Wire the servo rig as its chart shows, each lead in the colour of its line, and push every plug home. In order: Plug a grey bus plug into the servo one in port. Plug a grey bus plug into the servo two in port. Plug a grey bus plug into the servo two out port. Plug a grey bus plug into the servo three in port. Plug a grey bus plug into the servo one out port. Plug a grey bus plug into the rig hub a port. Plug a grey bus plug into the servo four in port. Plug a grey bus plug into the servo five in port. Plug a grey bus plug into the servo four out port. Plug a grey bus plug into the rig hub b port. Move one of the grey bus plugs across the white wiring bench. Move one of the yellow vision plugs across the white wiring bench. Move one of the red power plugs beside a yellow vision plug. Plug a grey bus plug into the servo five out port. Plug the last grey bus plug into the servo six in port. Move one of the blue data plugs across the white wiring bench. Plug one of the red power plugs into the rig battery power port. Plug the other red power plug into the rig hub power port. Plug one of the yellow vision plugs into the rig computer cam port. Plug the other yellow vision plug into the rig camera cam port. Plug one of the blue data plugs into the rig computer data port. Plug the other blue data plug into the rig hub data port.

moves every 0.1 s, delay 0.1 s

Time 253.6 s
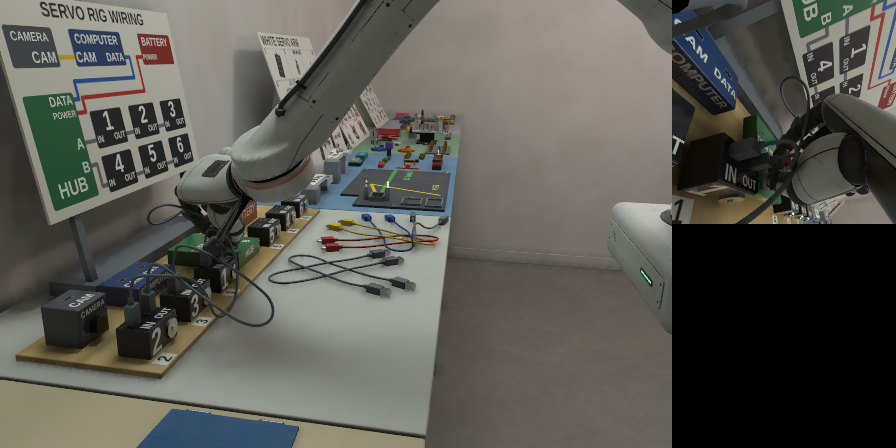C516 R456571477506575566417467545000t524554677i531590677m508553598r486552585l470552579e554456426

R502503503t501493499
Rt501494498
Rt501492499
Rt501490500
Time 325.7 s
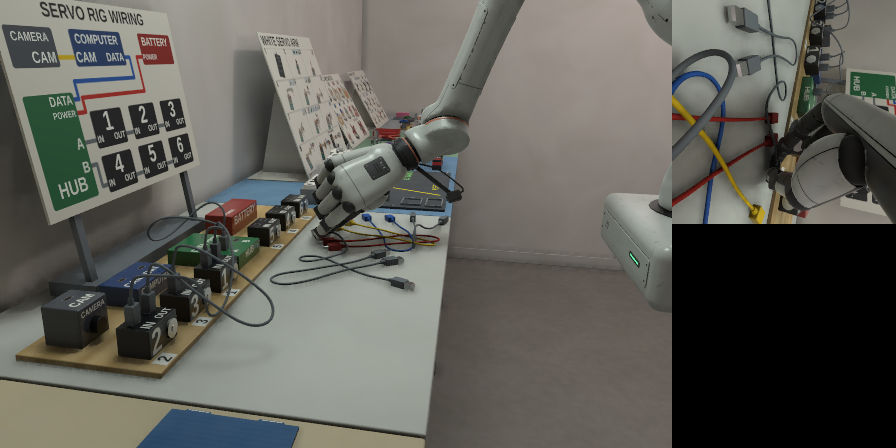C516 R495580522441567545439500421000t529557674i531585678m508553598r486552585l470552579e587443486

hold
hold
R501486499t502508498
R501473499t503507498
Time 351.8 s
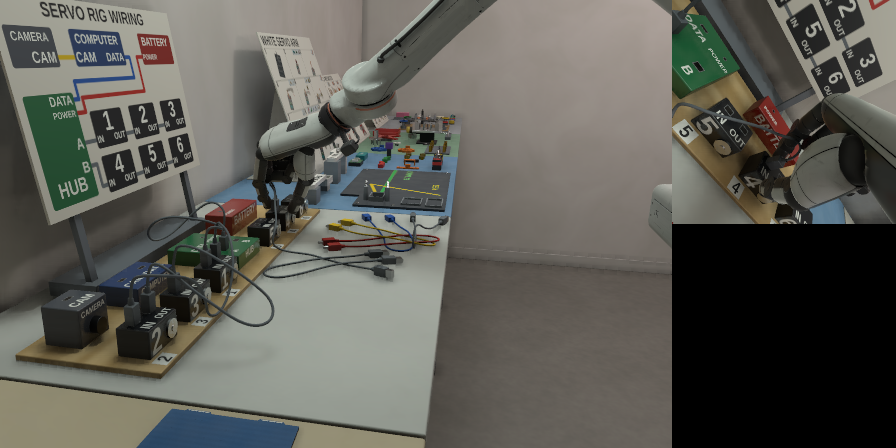C516 R473570532486591539402483505008t528541680i529590679m508553598r486552585l470552579e593452483

Rt503511497i500488497
Rt502506497i501488497
Rt502504497i502488497
Rt502503497
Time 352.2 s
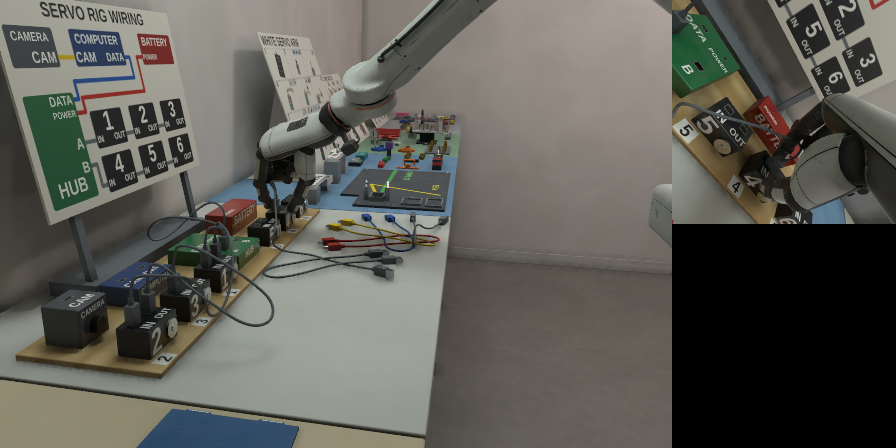C516 R473570532486591539402483505007t529542678i531589679m508553598r486552585l470552579e593452484

Rt503506496
Rt503508496i499490497
Rt503509498i497491497
Rt502507501i497492498
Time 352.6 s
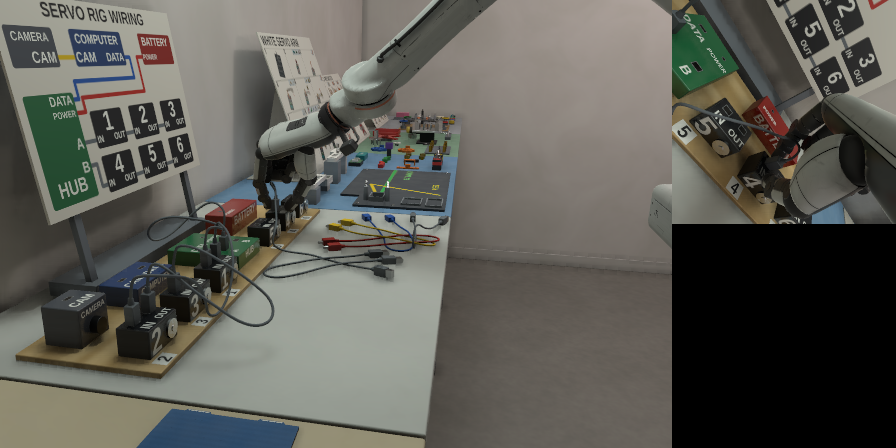C516 R473570532486591539402483505002t530547674i531588679m508553598r486552585l470552579e593452484

Rt502504503i497493498
hold
R500499500502501500500t501499503i499494498
R499498499504503500500t501496502i501494498
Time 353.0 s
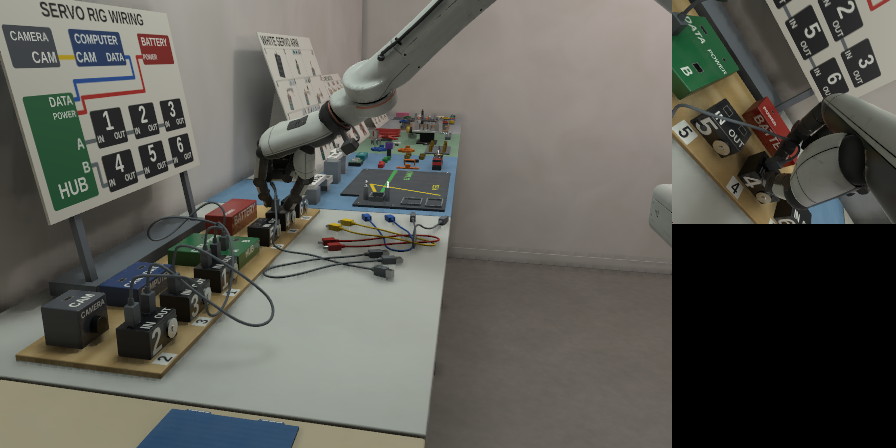C516 R473569532487591540402483505000t531549678i528589679m508553598r486552585l470552579e593451483

R497495499506504499500t501493500i502495498
R498493499506505498500t501494498i502495498
R499491500506506496500t499495498i502495498
R499491499504507494500t498500499
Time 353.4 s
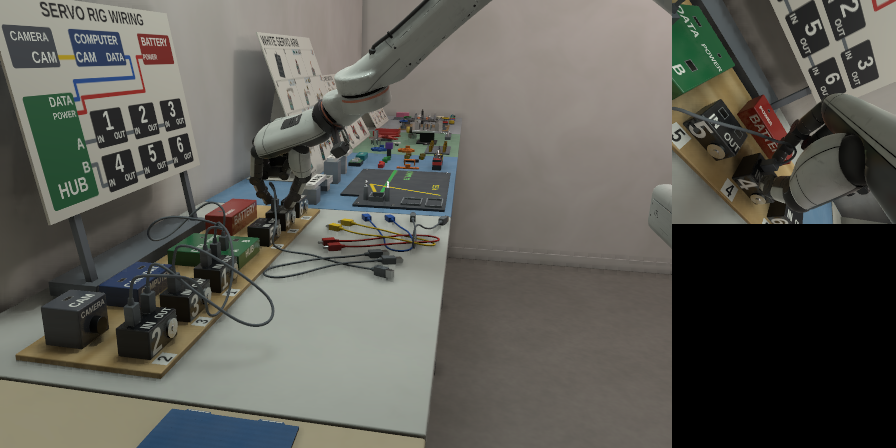C516 R472567532493588548402486511005t531543677i531585678m508553598r486552585l470552579e591452480

R499492499502506493500t498502500i500497499
R499493498500504493500t499503500i498499500
R499494499499503495500t500502500i498501501
R499496499499502497500i498503501
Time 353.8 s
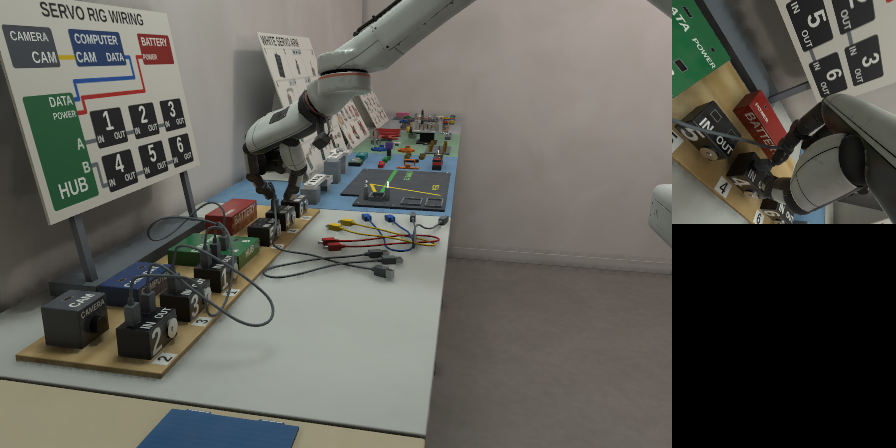C516 R471564532504587548402495518002t530545677i530584678m508553598r486552585l470552579e589454478

R500498500499501498500
R501498500i500501500
Ri501500500
hold
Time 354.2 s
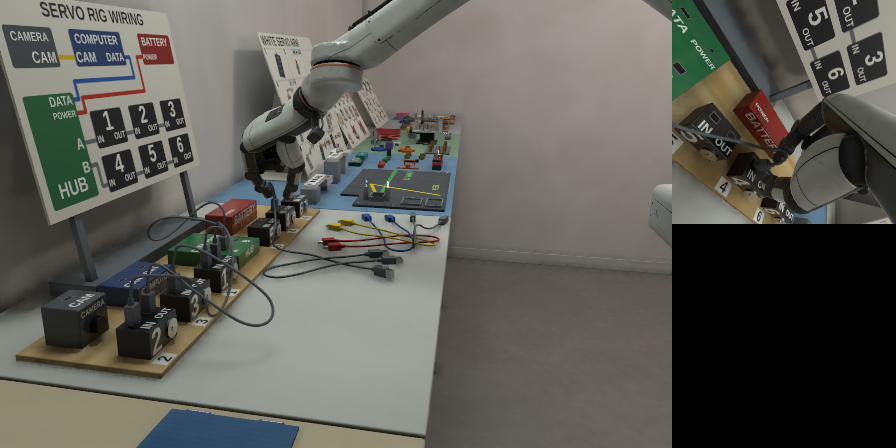C516 R471564532506588548402497519003t530545677i530586678m508553598r486552585l470552579e588455478

hold
hold
hold
R500499500
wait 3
Rt500515498i500489496
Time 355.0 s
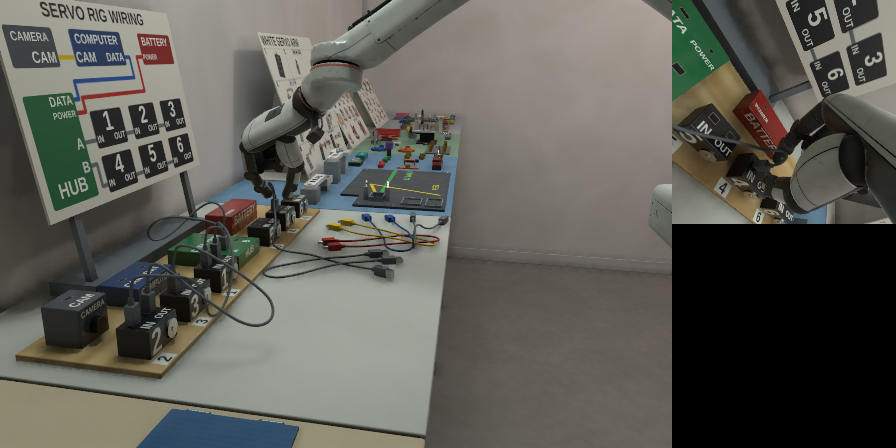C516 R471564532506588548402497519003t530545677i530586678m508553598r486552585l470552579e588455478

hold
Rt501515498i500489496
Ri500489496
Rt501511497
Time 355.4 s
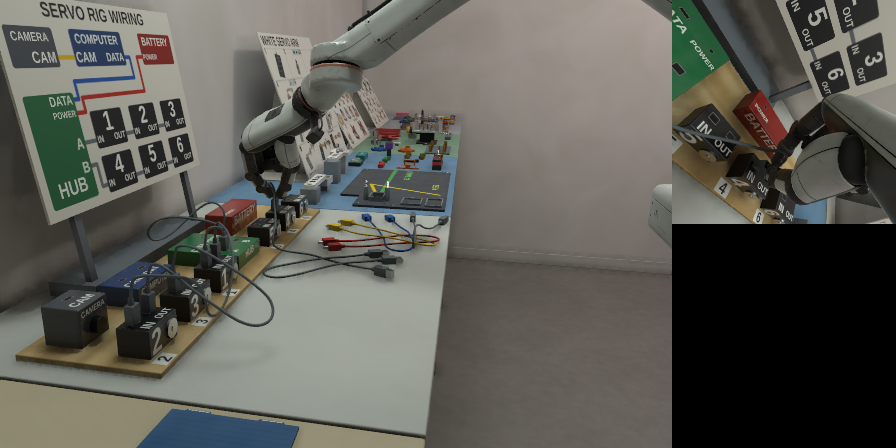C516 R471564532506588548402497519000t530558676i531580676m508553598r486552585l470552579e588455478

Rt502515495
Rt502518493
Rt503519492
Rt503519491
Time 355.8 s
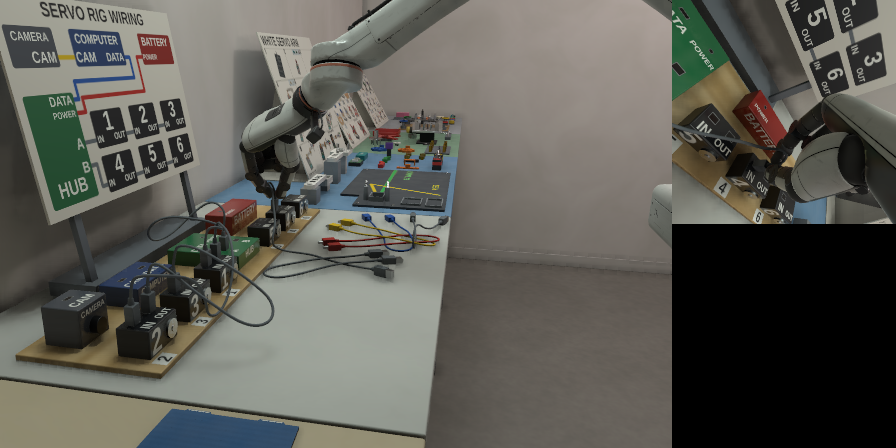C516 R471564532506588548402497519000t530560676i531580676m508553598r486552585l470552579e588455478

Rt503520490
R501499500
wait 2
R500499501
R499499502
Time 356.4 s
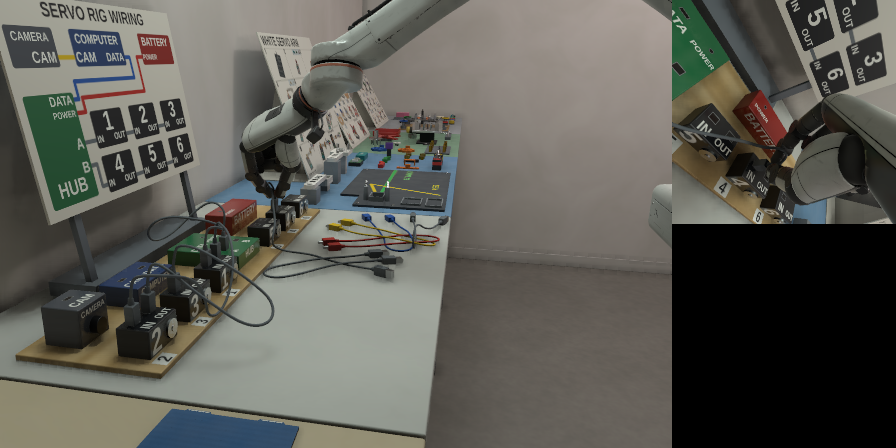C516 R471564532506588548402497519000t530561674i531581676m508553598r486552585l470552579e588455478

R500501501
R501502500
R501504500
R501506500
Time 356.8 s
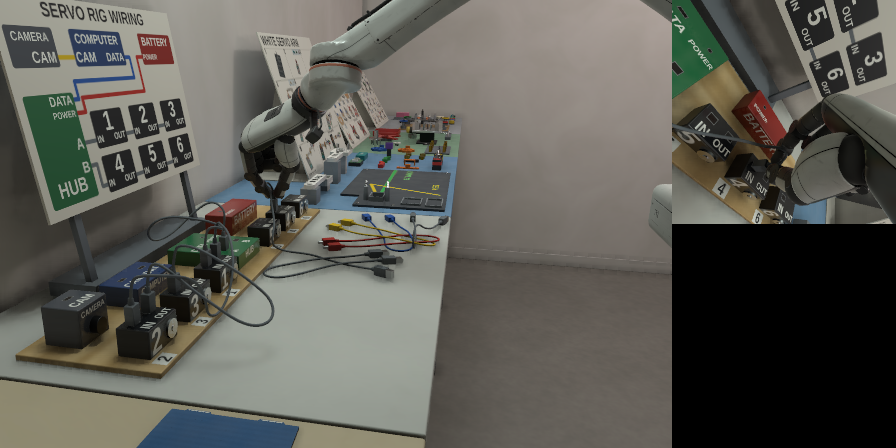C516 R471564532506588548402496519000t530561674i531581676m508553598r486552585l470552579e588455478

R502507500
R502508500
hold
Rt501504500
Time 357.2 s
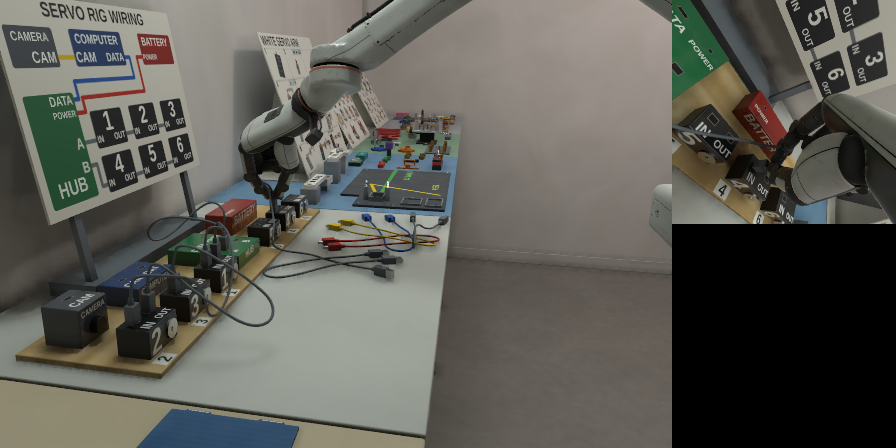C516 R470564532506588548402496519000t530561674i531581676m508553598r486552585l470552579e588456478

Rt501507499
Rt502510498
Rt502512498
Rt502514496
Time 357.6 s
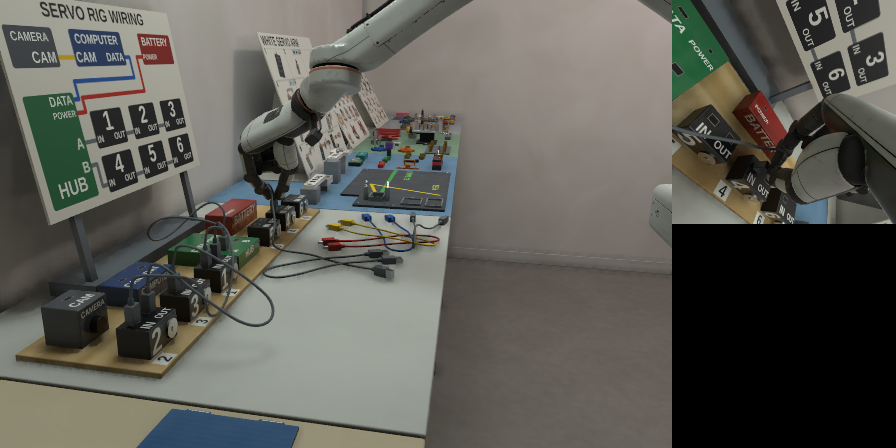C516 R470565532506588548402496519000t528558676i531579676m508553598r486552585l470552579e588456478

Rt502517495
R503504501
R503502501
hold
